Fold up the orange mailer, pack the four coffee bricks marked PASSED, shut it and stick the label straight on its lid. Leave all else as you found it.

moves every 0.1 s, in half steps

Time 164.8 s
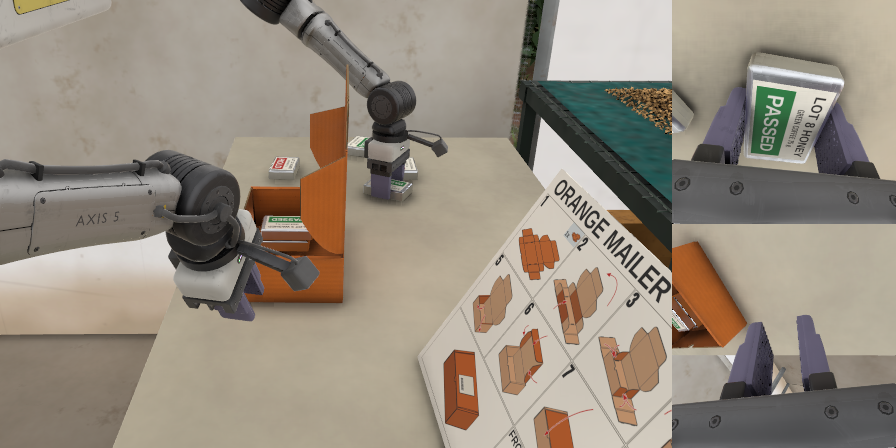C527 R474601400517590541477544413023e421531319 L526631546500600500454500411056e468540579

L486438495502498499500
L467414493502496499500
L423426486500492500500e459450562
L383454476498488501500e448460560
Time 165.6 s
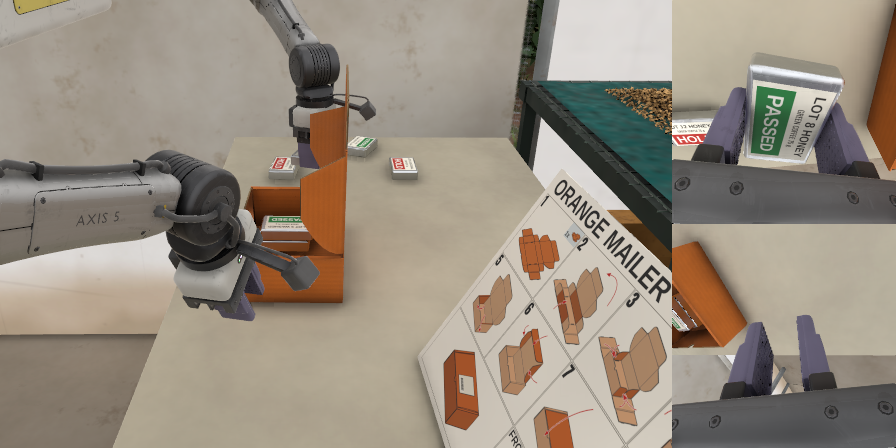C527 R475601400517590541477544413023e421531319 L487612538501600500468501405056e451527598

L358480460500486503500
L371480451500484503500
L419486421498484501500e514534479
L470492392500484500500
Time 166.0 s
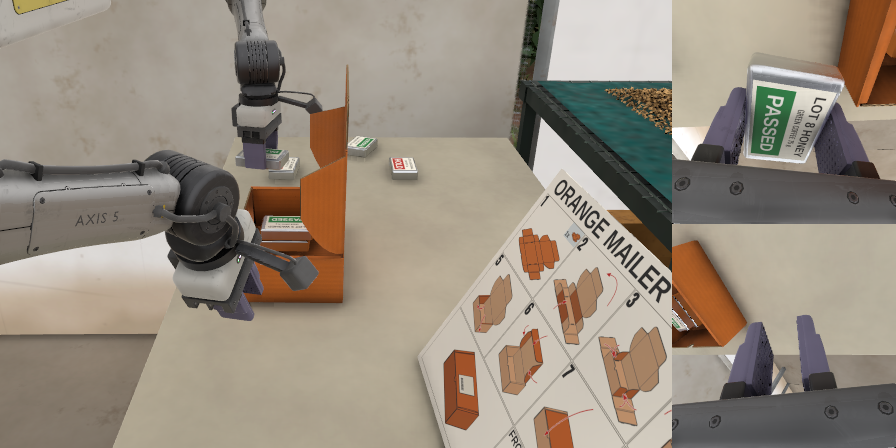C527 R474602400517590541477544413023e421531319 L466609528500600500477500403056e446529600

L511496373500486500500
L525500372498488501500
L530500376498488501500
L532500377500488500500e570560391
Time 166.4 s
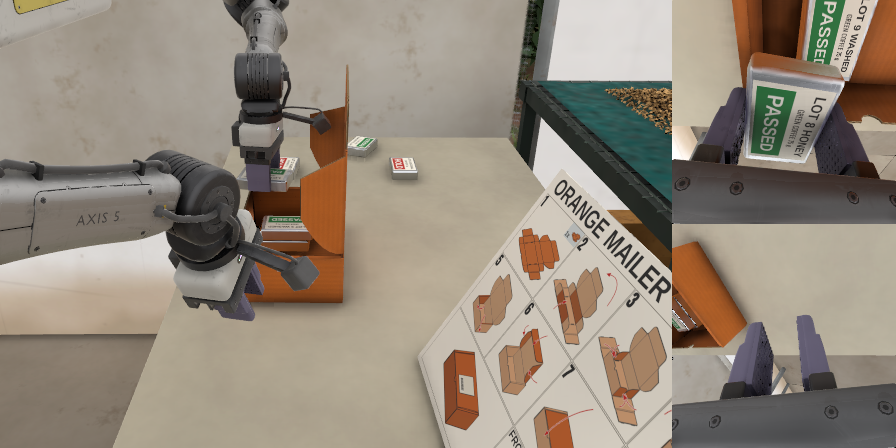C527 R474601400517590541477544413023e421531319 L470609499500600500488500401056e460545582

L532500374500488500500e564552387
L532500374500488500500e555546384
L530498376500486500500e545540382
L526498384500488500500e537532388
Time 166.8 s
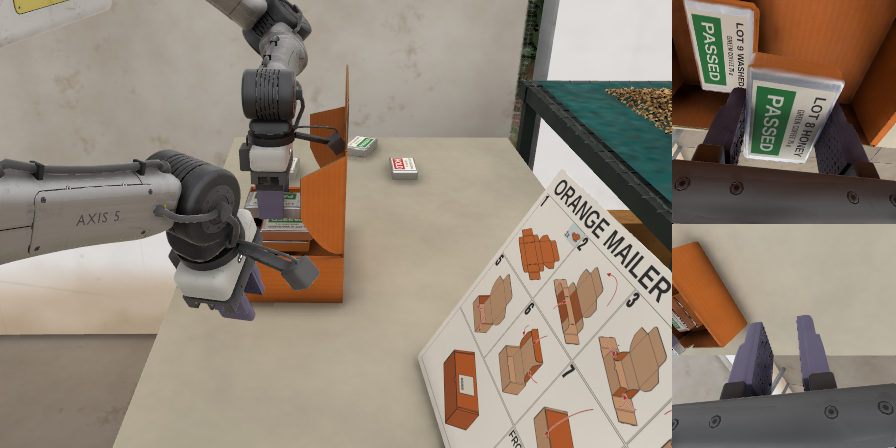C527 R475601400517590541477544413023e421531319 L476609477500600500496500400056e472555558

L518498425e521518429
L508500471499498498500e506506472
hold
hold
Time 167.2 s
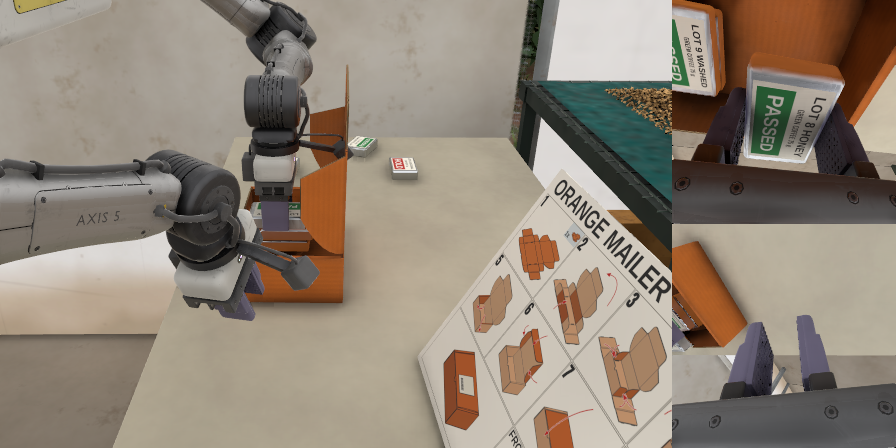C527 R474601400517590541477544413023e421531319 L478609467500600500499500400056e475557548

hold
hold
hold
L501500502
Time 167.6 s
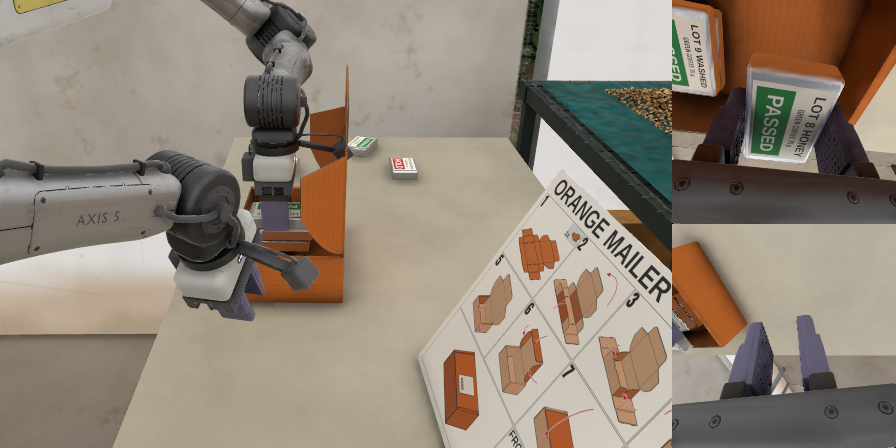C527 R474601400517590541477544413023e421531319 L478609467500600500499500400056e475557549

hold
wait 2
L500538500
L500578500
L497602500501498502500
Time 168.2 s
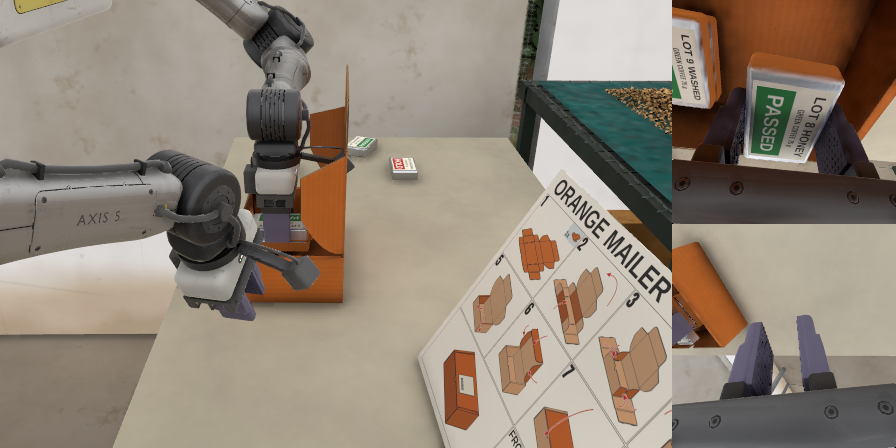C527 R475601400517590541477544413023e421531319 L479616467500600500499500400056e473560548

L500596500e479528486
L500572500
L501542502
L500518500
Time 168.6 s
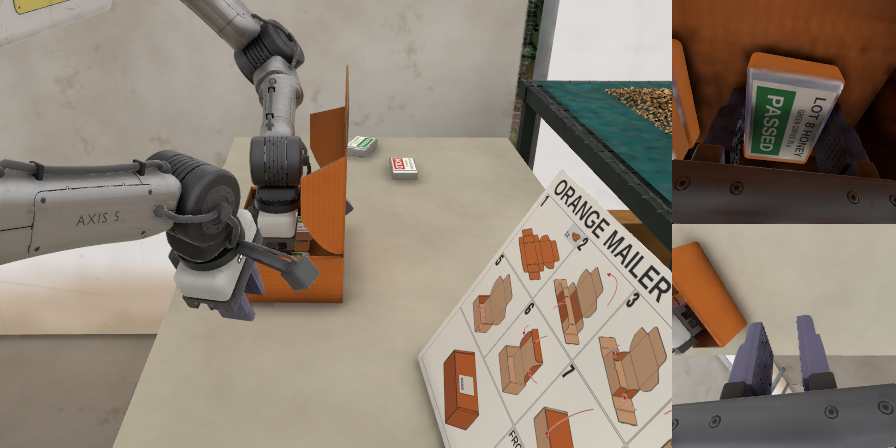C527 R474601400517590541477544413023e421531319 L479632467500600500500500400056e469564545

hold
hold
L500502500500500500530
hold
hold
